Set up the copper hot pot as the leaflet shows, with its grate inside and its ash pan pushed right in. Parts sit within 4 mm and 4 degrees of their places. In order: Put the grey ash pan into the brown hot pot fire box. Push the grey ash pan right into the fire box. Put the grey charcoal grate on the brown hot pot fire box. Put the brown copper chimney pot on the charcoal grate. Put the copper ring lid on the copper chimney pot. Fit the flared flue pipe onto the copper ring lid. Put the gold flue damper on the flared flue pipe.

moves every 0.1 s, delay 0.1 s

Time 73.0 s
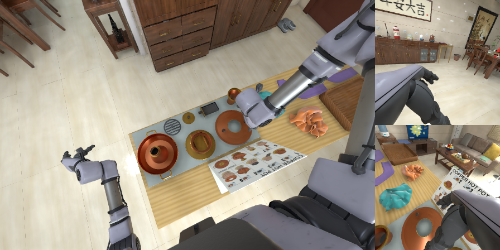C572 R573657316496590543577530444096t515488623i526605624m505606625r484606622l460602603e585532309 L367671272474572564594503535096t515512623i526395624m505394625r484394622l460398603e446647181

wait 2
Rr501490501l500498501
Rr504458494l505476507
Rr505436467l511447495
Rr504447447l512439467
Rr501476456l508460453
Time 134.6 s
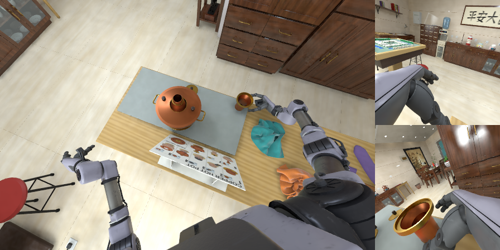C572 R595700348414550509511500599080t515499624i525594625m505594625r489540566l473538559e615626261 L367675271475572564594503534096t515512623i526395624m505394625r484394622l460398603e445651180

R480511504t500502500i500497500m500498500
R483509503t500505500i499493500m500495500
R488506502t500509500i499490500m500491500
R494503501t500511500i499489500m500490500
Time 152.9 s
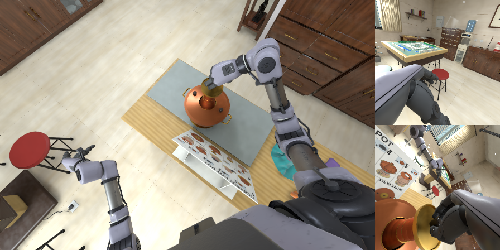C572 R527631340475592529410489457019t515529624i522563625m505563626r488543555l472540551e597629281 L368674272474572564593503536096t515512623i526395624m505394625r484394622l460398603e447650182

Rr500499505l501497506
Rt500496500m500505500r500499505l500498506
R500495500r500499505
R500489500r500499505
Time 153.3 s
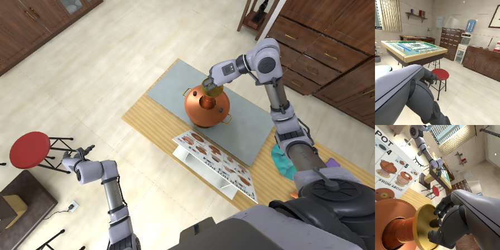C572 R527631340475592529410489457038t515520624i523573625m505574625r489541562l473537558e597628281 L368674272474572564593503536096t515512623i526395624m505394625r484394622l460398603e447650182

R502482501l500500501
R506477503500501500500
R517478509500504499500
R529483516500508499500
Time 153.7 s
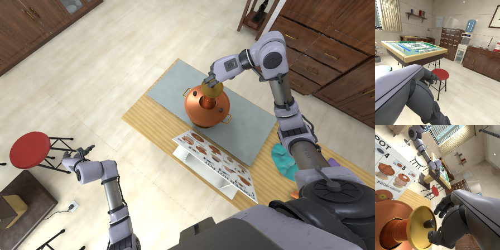C572 R528624340475592529410489458038t515520624i523573625m505574625r489540566l473537559e599625284 L367674272474572564593503536096t515512623i526395624m505394625r484394622l460398603e447650182

R539493520499512498500
R542505521499514498500
R539519519500515499500
R536529518500515499500
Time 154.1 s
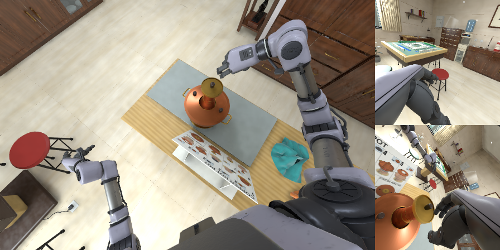C572 R545622349484593532403492475038t515520624i523573625m505574625r489540566l473537559e620609281 L367674272474572564593503535096t515512623i526395624m505394625r484394622l460398603e447650182

R531536515500514498500
R528539513500514498500
R527541512500514498500
R527541511500514498500
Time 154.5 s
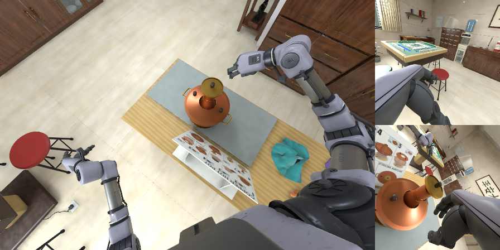C572 R557635355492594534400493494038t515520624i523573625m505574625r489540566l473537559e626607275 L367674272474572564593503535096t515512623i526395624m505394625r484394622l460398603e447650182

R526539511500513498500
R526536511500511498500
R521527508500507499500
R515517505501504499500
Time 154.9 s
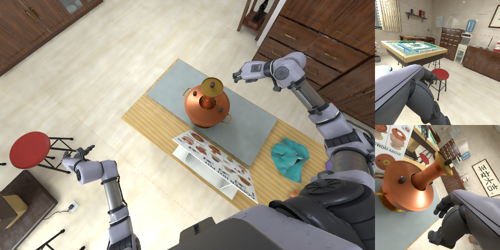C572 R570653361501594534401496513038t515520624i523573625m505574625r489540566l473537559e627611270 L368674272474572564593503536096t515512623i526395624m505394625r484394622l460398603e447650182

R508509502
hold
hold
hold
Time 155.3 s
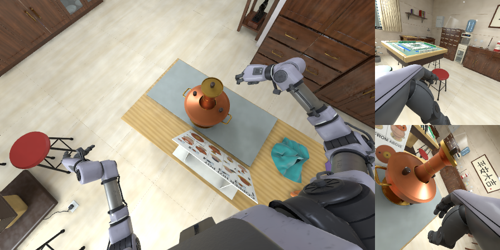C572 R573657362502594534401497516038t515520624i523573625m505574625r489540566l473537559e627611269 L368674272474572564593503536096t515512623i526395624m505394625r484394622l460398603e447650182

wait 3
R500500501
hold
R500500500
hold
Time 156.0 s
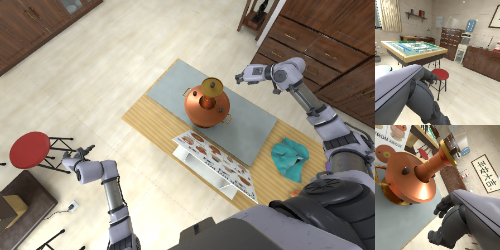C572 R573657362502594534401497515038t515520624i523573625m505574625r489540566l473537559e627611269 L368674272474572564593503536096t515512623i526395624m505394625r484394622l460398603e447650182

hold
hold
hold
hold
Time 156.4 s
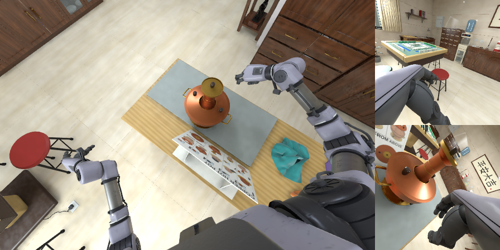C572 R573657362502594534401497515038t515520624i523573625m505574625r489540566l473537559e627611269 L368674272474572564593503536096t515512623i526395624m505394625r484394622l460398603e447650182

hold
hold
hold
hold
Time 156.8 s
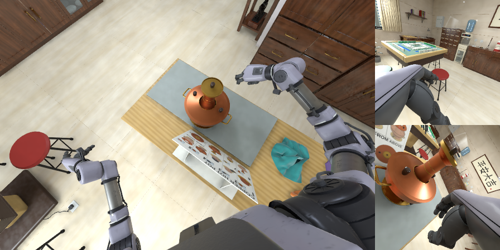C572 R573657362502594534401497515038t515520624i523573625m505574625r489540566l473537559e627611269 L368674272474572564593503536096t515512623i526395624m505394625r484394622l460398603e447650182

done
